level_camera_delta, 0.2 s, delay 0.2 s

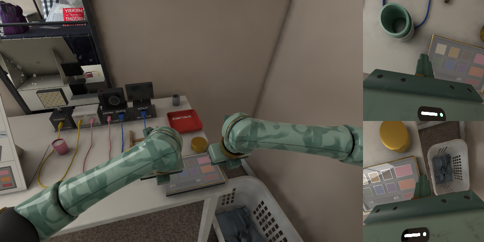R 129 461 357, -5 94 32, 97 -3 23, 0. L -66 460 309, -13 94 33, 97 4 25, 0. Base. Camera 489, 0 62 78, 100 0 0

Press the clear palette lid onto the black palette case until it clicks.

R489503496498498503500 L509503499500502496500
